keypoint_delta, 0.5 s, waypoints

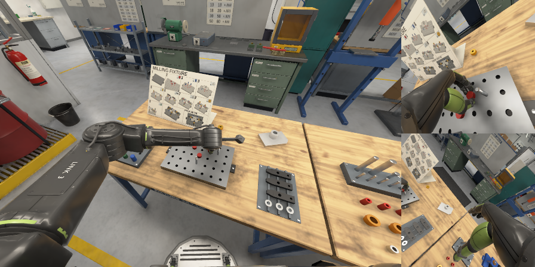R 463 96 216, 0 100 0, -2 0 100, 96, tips 15 -12 123, 21 106 124, 4 106 125, -13 107 122, -28 104 102. L 45 523 397, -1 100 0, 2 0 -100, 14, tips 15 -33 124, 24 -61 125, 5 -62 125, -10 -43 56, -22 -42 51. Base. Head -1 46. Camera 571, 0 72 69, 100 0 0

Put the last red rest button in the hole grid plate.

R499500500 L500508500500500513500500486t501492498i499504499m501503499r500500500l501500500 B500500500
